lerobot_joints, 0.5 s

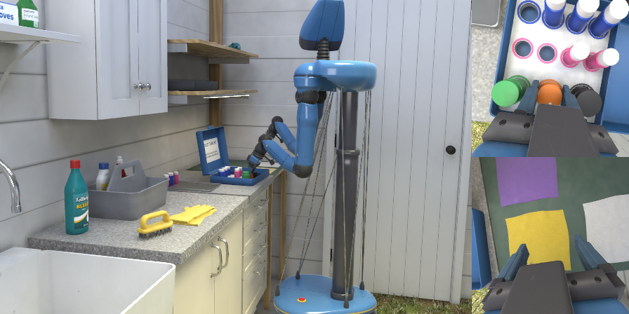R joints 43 10 119 18 -109 -33, 449 -465 112, 44 0 -90, 0 -100 0, 94. L joints -38 -4 122 -14 -96 31, 421 22 39, 43 -2 -90, -5 -100 0, 46. Torso joints 696. Base. Camera -253 2765 538, 26 -96 -14, -96 -26 1
{"right_j1.pos": 42.6, "right_j2.pos": 10.2, "right_j3.pos": 119.3, "right_j4.pos": 18.3, "right_j5.pos": -109.1, "right_j6.pos": -33.4, "right_grip.pos": 100, "left_j1.pos": -37.7, "left_j2.pos": -4.0, "left_j3.pos": 121.7, "left_j4.pos": -14.4, "left_j5.pos": -96.2, "left_j6.pos": 30.6, "left_grip.pos": 49, "t1.pos": 696.4, "forward.pos": 0.0, "left.pos": 0.0, "turn_left.pos": 0.0}

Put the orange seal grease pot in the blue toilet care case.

{"right_j1.pos": 42.6, "right_j2.pos": 10.2, "right_j3.pos": 119.3, "right_j4.pos": 18.3, "right_j5.pos": -109.0, "right_j6.pos": -33.4, "right_grip.pos": 100, "left_j1.pos": -37.7, "left_j2.pos": -4.0, "left_j3.pos": 121.7, "left_j4.pos": -14.4, "left_j5.pos": -96.1, "left_j6.pos": 30.6, "left_grip.pos": 65, "t1.pos": 696.5, "forward.pos": -0.1, "left.pos": 0.2, "turn_left.pos": 0.0}
